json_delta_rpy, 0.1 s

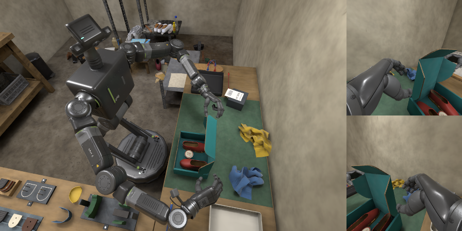R 630 -262 203, -6 82 -57, 87 32 37, 48, tips 15 16 124, 21 78 126, 4 78 125, -12 79 122, -28 81 109. L 577 79 202, 19 -80 -57, -93 5 -37, 48, tips 15 -15 124, 24 -78 125, 6 -78 125, -10 -40 66, -22 -39 60. Base. Camera 596 -494 981, -24 53 -81, 94 34 -5

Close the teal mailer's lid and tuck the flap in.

{"right": {"position": {"x": 2.1, "y": 1.5, "z": -0.2}, "rotation": {"roll": 0.0, "pitch": -0.2, "yaw": 0.3}}, "left": {"position": {"x": 1.9, "y": -1.2, "z": 0.1}}}
